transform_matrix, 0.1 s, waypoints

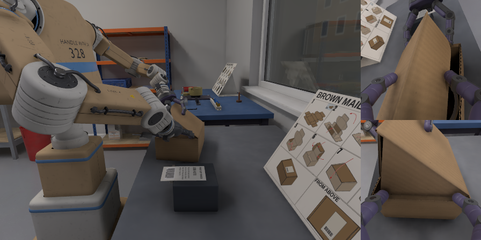R 397 -50 102, 20 83 -51, 97 -23 0, 95, tips 0 -56 146, 0 55 147. L 392 66 143, 26 -81 -53, -92 -3 -40, 69, tips 0 43 146, 0 -43 147. Base. Camera 398 -804 364, 3 97 -26, 100 -3 -3
right matrix: 0.118 0.972 0.201 0.397 0.501 -0.233 0.834 -0.050 0.858 0.003 -0.514 0.102; gripper: 0.095; thumb: 0.000 -0.056 0.146; index: 0.000 0.055 0.147
left matrix: -0.306 -0.917 0.258 0.392 -0.591 -0.029 -0.806 0.066 0.746 -0.399 -0.533 0.143; gripper: 0.069; thumb: 0.000 0.043 0.146; index: 0.000 -0.043 0.147
base: 0.000 0.000 0.000

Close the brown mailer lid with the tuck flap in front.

right matrix: 0.119 0.974 0.193 0.396 0.517 -0.227 0.825 -0.050 0.848 0.002 -0.531 0.092; thumb: 0.000 -0.054 0.147; index: 0.000 0.058 0.147
left matrix: -0.298 -0.918 0.263 0.389 -0.608 -0.030 -0.793 0.066 0.736 -0.396 -0.550 0.132; gripper: 0.066; thumb: 0.000 0.042 0.146; index: 0.000 -0.040 0.146
